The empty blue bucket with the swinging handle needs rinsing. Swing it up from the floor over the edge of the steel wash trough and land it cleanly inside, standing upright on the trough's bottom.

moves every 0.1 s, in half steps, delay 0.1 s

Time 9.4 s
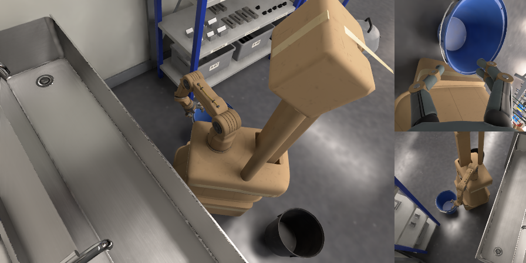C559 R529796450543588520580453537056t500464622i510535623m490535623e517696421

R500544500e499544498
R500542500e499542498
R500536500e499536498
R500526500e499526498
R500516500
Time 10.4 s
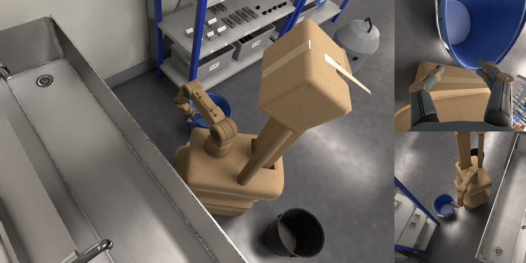C559 R529808450543588520580453537056t500464622i510535623m490535623e517709421

R486504526502480499500t500505500i500495500m500495500
R485520532502476499500
R488540532500476500500t500505500i500495500m500495500
R497564524500486500500t500505500i500495500m500495500
R505580511t500505500i500495500m500495500
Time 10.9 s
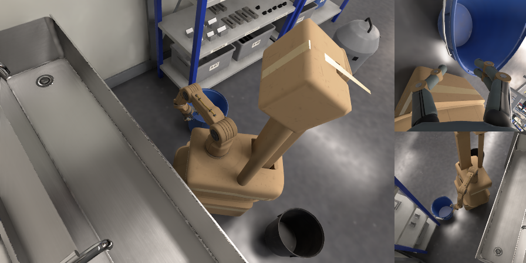C559 R526814457539588527572452550046t500470622i510530623m490530623e517715422

R509576506501498502500t500505500i500495500m500495500
R507566507t500505500i500495500m500495500
R503550505t500505500i500495500m500495500
R504536502t500505500i500495500m500495500
R501522502t500505500i500495500m500495500
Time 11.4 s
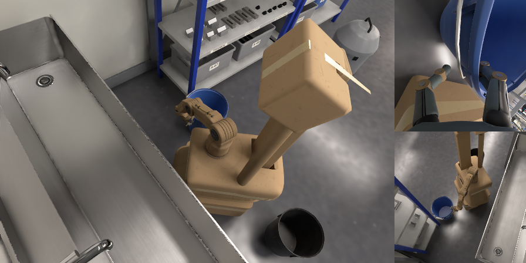C559 R528831459539588528571452551032t500477622i510523623m490523623e522736418

R501514502t500505500i500495500m500501500
R500508500t500505500i500495500m500501500
Rt500505500i500495500
Rt500505500i500495500
Rt500505500i500495500
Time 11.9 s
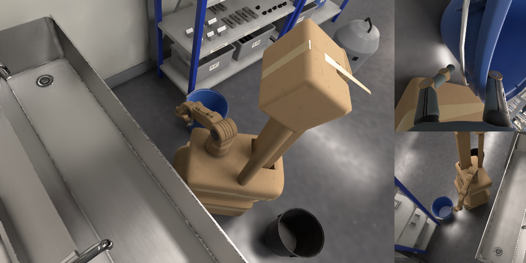C559 R528834459539588528571452551022t500484622i510516623m490525623e523741416

Rt500505500i500495500
Rt500505500i500499500
Rt500505500i500501500
Rt500505500
Rt500501500i500499500
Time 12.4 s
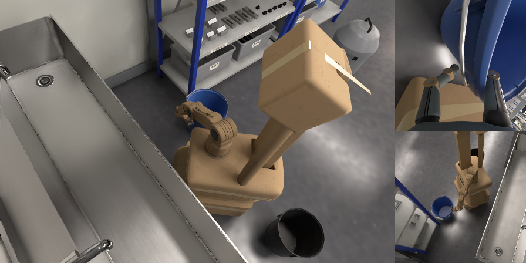C559 R528834459538588528571452551014t500491623i510514623m490525623e523741416

Rt500512493i500488495m500488497
Rt500524484i500478490m500478493
Rt500531475i500472484m500472488
Ri500474485m500476490
Rt500531476
Ri500475487m500478492
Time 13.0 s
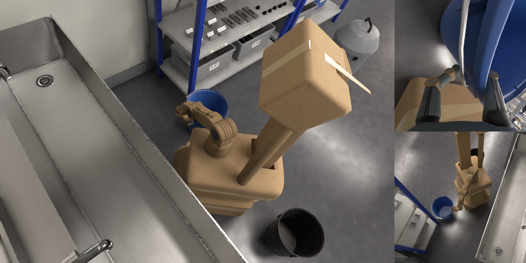C559 R529834459539588528571453552006t500494621i510509622m490518621e523741416

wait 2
R499494498
R498486497
R497476492
R496464486502502499500
R491448479m500481492
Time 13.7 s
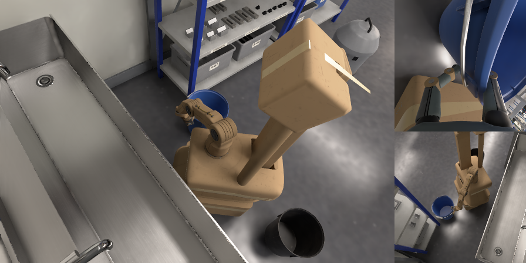C559 R528830458538588527572453552005t500493621i510508622m490516621e521732420

R490430473
R485416469501502497500
R478408467501504497500
R473406467
R469406468502504496500t500532475i500477487m500483493
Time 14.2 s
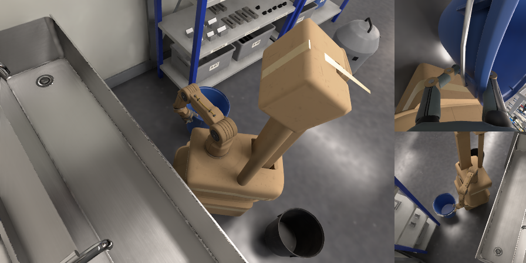C559 R524812450538589526573454551005t500493621i510508622m490515621e515712420

R465406468
R459406470502504496500
R452406472
R446406473
R440406475502504496500
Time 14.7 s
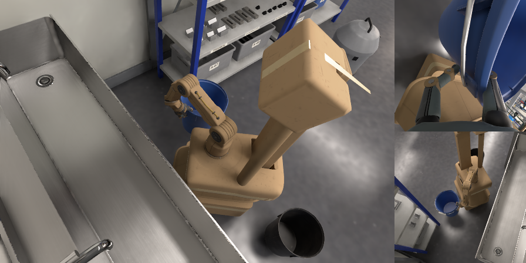C559 R514786442539589526574454549005t500493621i510508622m490515621e511689409

R437406477
R434408479
R432412480502502499500
R436422483
R442434485501502497500
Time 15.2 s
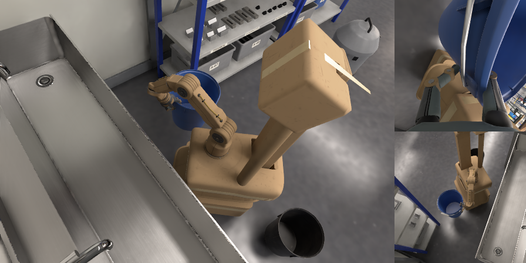C559 R497761435539588525575453547005t500493621i510508622m490515621e510678398

R455450489501502497500
R467466493
R481480496
hold
Rt500532474m500483494
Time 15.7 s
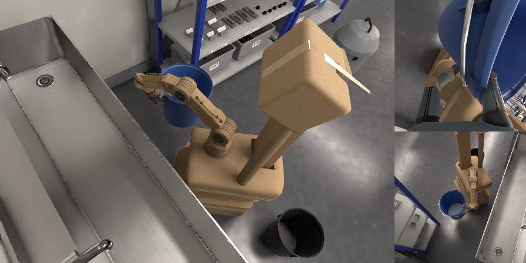C559 R486749432540589524575454547005t500493621i510508622m490516621e508680396

hold
hold
hold
R499498503
hold
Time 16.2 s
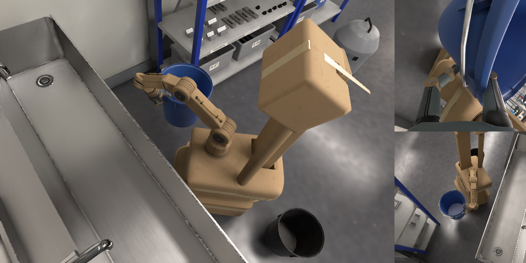C559 R486749433540589524575454547005t500493621i510508622m490516621e508680396

hold
hold
hold
R500492500e499494498
R500482500e499486498
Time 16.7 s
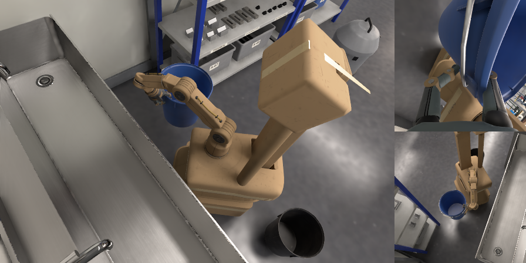C559 R486749433540589524575454547005t500493621i510508622m490516621e508680396

R500474500e499478498
R500468500e497470499
R501462502e497462499
R501456502505500497500m500484495e499458498
R500450500e499456496
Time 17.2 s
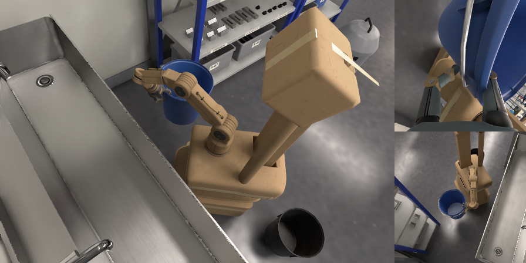C559 R486740433540589524575454547005t500493621i510508622m490516621e508670396

R499446498e501456497
R500450500e501458497
R500456500e499460498
R500458500e499460498
R500456500e499460498
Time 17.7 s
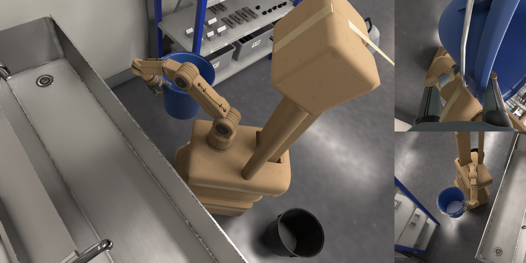C559 R486728433540588525575453546005t500493621i510508622m490516621e508660396

R500458500e499462498
R500458500e499462498
R500460500e499462498
R500460500e497462499
R500458500e499460498
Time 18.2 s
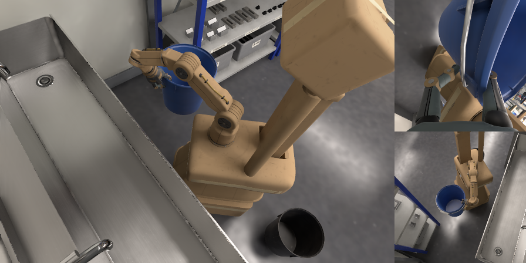C559 R486717433540588525575453546005t500493621i510508622m490516621e508649396

R500458500t500533473e499460498
R500456500e499460498
R500456500e499460498
R500460500e499460498
R500458500e499460498
